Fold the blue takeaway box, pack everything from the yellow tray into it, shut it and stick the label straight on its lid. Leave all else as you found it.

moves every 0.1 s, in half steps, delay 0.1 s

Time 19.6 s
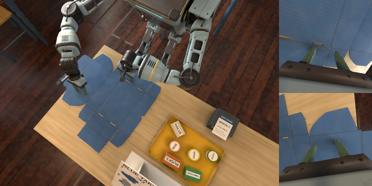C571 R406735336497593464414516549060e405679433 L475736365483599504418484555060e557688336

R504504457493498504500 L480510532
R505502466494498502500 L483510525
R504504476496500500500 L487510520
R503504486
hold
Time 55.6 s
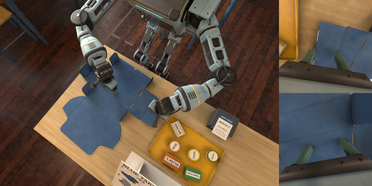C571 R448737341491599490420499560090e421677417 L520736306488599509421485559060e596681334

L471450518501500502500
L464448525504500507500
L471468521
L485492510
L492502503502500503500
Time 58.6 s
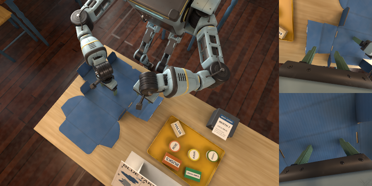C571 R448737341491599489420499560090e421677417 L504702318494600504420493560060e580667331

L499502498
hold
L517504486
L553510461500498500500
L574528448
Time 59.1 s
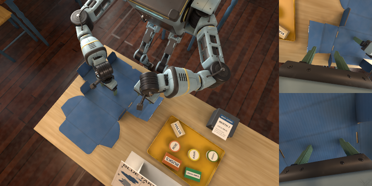C571 R448737341491599489420499560090e421677417 L507702316495600504420493560060e581666331

L562558456500498500500
L538586471501498502500e540532507
L519604485e529536508
L498588501501500502500
L478548514501500502500
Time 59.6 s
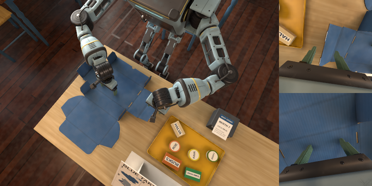C571 R448737341491599489420499560090e421677417 L518722308494600505419492558060e593674332

L466506522
L463476524
L466464524
L464462525
L457468530
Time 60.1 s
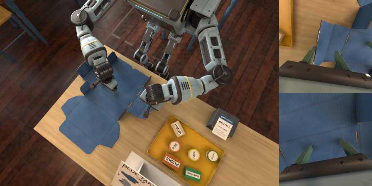C571 R448737341491599489420499560090e421677417 L510720314493600505419491558060e588675332

L445472537499500498500
L440480540498500497500
L442488539498500497500e444486498
L447498536498500497500
L453504530498500497500
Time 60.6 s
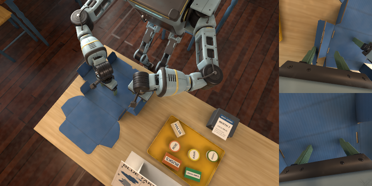C571 R448737341491599489420499560090e421677417 L496713324495600503419495558060e575672331

R503494501 L481504512
R503458501 L528496477501500502500
R499416498 L559480458503500505500
R493394500e494442502 L561458458503500505500
R481394500e493438504 L539442475502500503500
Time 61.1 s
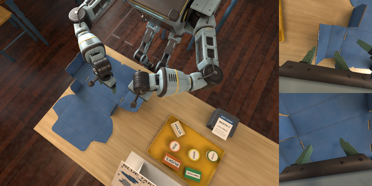C571 R448725341492599489420500560090e420673417 L500711321495600503419494558060e575671331

R467398500500500500500 L503434498
R468426502 L483448511
R483462499 L487470509
hold
R502500499
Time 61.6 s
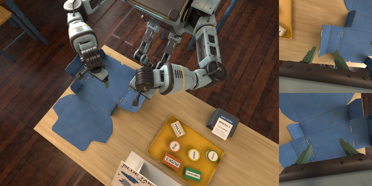C571 R442706341492599489420500560090e419661418 L501698320494600504419493558060e576666331

hold
R488500500501486502510 L484502520500500500460e488494500
R468498499504456502500 L453504561501500502460e465494501
R451496498506434501500 L430508595499500503460e447500503
R445494499506428501500 L423518606500498504460e441508504
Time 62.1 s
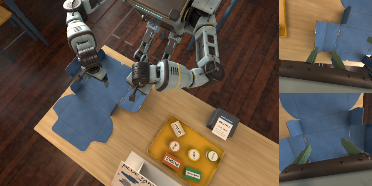C571 R438706341493599489409498542100e418661419 L495699329493600504419492558038e573665331

R448494500506426501500 L424522608501496509469
R448496500507426503500 L429528607501494509500
R442498502507426503500 L430528606501494509500
R437502505507426503500 L429528607501496509500
R433506507507426503500 L430528606499496510500e427510523
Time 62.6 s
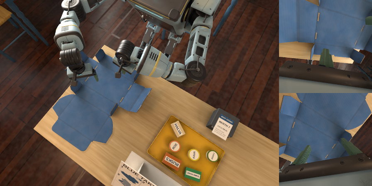C571 R423705342499600493403497475100e416661421 L475706357486599503417487554000e556668333

R428510510507424503500 L434530609500496507500e420508530
R424514511507426503500 L438528611499498506500e417510537
R422516512507426503500 L442528613e415510545
R435512510504440502500 L445528614499500503500e415508552
R468506506501468502500 L445530611498500504500
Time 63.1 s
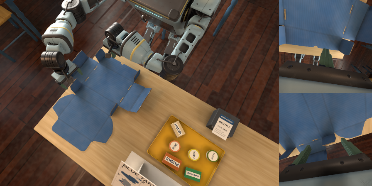C571 R403708346500600500441500419100e416662421 L458713388481598502417483553000e534671343

L445538607
L438548596498500501500
L447548569
L473526532
hold
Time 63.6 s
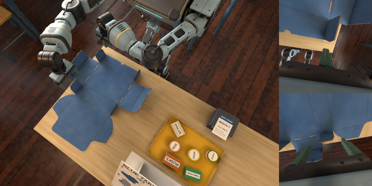C571 R401709346500600500448500415100e416662421 L444724412481598500417483553000e514676361

hold
R500500500
R498518501500504500500 L496504500
R498554504500512500500 L491510501
R501584502500518500500e490538506 L489514498
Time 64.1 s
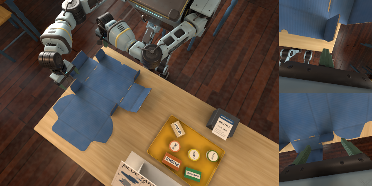C571 R401711346500600500446500416100e415663421 L443725412480598500417483553000e513676361

R507594496500522500500e500542500 L490514492
R513588491500518500500e509542492 L492512488
R515578493500512500500 L495508489
R510560496499506498500 L496504490
R504540500 L495502492
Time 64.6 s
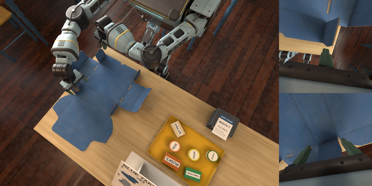C571 R403734345499600500434500425100e416674421 L441728410480598501417483553000e513678362

R503520501500500500500 L494496490
R503508501 L490486485
L489476479e499482498
L484468475e501474497
L478462466498500501500
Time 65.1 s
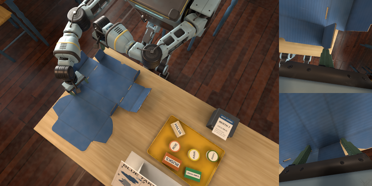C571 R403738345500600500434500425100e417676420 L439724406480598501417483553000e513676362

L476464458
L473470453
L468478447
L467486445
L470496446
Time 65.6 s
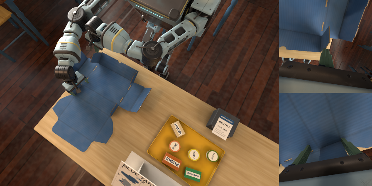C571 R404738345500600500434500425100e417676420 L432716396480598501417483554000e512671362

L483500470
L513500520
L536504560495500503500e508496490
R500506500 L545514574485500510500
L543526567485502521500
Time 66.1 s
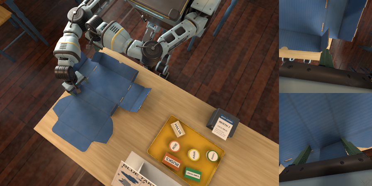C571 R404738345500600500434500425100e417676420 L434715399478598498418483554000e512670362

L537540555499508539500
L535546540510514553500
L532550527511514550500e565554446
L519556504500508533500e545536466
L499552477493504514500e524524485
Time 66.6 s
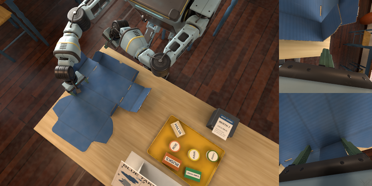C571 R404738345500600501434500425100e417676420 L444727410443582501434454560000e523680352

L477524453493502504500e515506490
L464502440e512492490
L464492444e506490494
L465496442e504492495
L466500446e502492496
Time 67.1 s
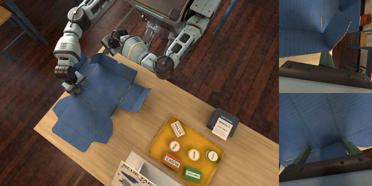C571 R403737345499600499434499425101e417676420 L438730400440580500437453562000e528681348

L472500461500498500500
L486498478
hold
hold
hold
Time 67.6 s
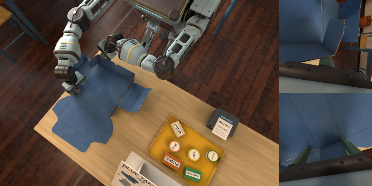C571 R403737345500600500433500425101e417677420 L434730393440580499436453562000e528680348

R492474505500484500500
R482442509500472500500
R486432516498474501500
R503450527500482500500
R510458531505490497500
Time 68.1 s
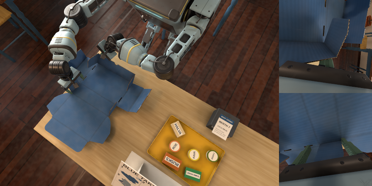C571 R401728347500600499446499416101e414672423 L434730393440580499436454562000e528680348

R516458532508496495500e481474519 L498502497
R519462538513498494500
R522466545515498493500
R524474549515500490500
R524480549515500490500
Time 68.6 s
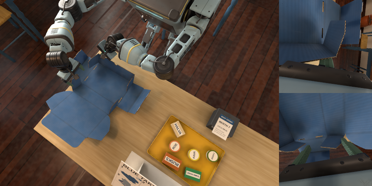C571 R405717356503600506449507414101e408667428 L434731393441581499436454562000e528680348

R523490547516500492500
R521496541516500492500
R516504537513500491500
R516508532510500494500 L496498493
R514514529 L492498491
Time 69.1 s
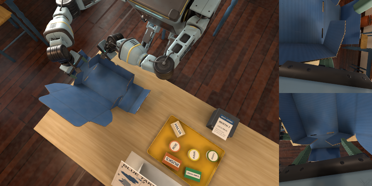C571 R410713366509599515450517415100e404666433 L434731393441581499436454562000e528680348

R511516524502500499500 L489498486499496503500
R509516518495500503500 L489498486
R506514513488502508500e480500532 L490498488
R503512508482502509500 L495498492500498500500
R502512503480500510500
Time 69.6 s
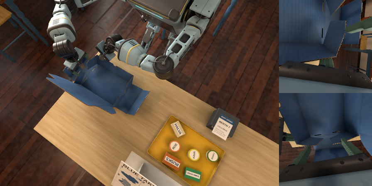C571 R413715370504600507448508415100e400667440 L432730391440580498436454561000e527680348

R502510503487500506500
hold
hold
hold
R498512501503500501460 L498496497501500502540
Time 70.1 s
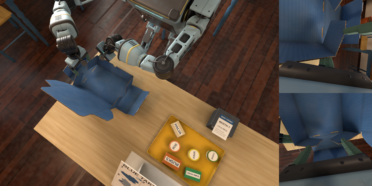C571 R413715370500600499448499415100e397668445 L432731391441580498435454561000e527680348

R494516499503500501460 L504492500501500502540
R492520498502500499460 L542482514504500500540
R493522500502500499460 L581472519511502498540e551488465
R497522502502500499470 L601474488518502495537e588490448
R498522501 L604482450525504494500e619492441
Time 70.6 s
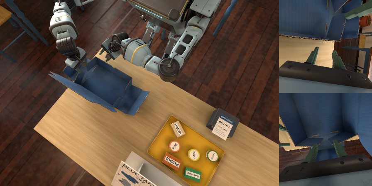C571 R412718370500600500448500414044e397669445 L444726393441580503436451559052e533679344

R498522501 L602488430529506493500
R498524501 L602488425531504492500
L601488424529504493500
L599490425528504496500e637500488
L601492424523504499500e636500501
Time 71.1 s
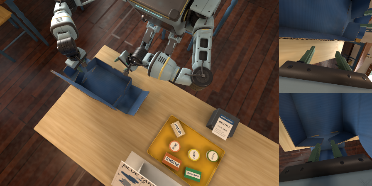C571 R411719370500600499448499414035e397670445 L471723375446580525435441548067e568679332

L604492424518504503500e636502513
L605496426514502507500e630508526
L603498427511500510500e627504535
L603502427509500511500e615500543
L603502427508500512500e604496548
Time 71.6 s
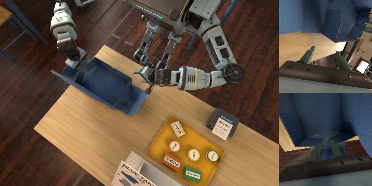C571 R411719370500600499448499414035e397669445 L499721355442573537439431540067e604680336

L603502427508500512500e593494550
L599500428506502510500e573490544
L579504412506502510500e541494526
L548510401508500512500
L495518396505500508500
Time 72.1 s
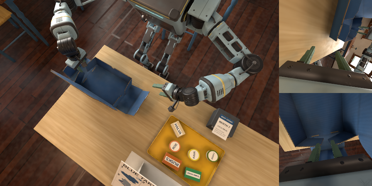C571 R411719370500600499448499414035e397670445 L523721334435563542448422534067e626678347

L449524395503500505500
L424524399503500505500
L422522407502500503500e385526454
L447516443501500502500e423510473
L477506479
